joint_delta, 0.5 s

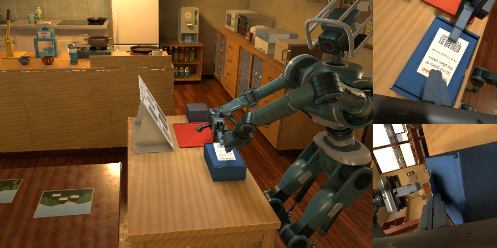R joints 42 36 -56 86 -54 51 9, 481 -25 170, 3 97 -24, -1 -24 -97, 0. L joints 120 31 -143 104 -29 21 -57, 484 83 199, 15 -58 -80, -97 -25 0, 0. Torso joints 355. Base. Camera 864 1282 847, -15 -90 -40, -99 16 3

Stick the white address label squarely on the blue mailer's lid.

R492495500490501502485501 L445455505472487459514500 B500500500
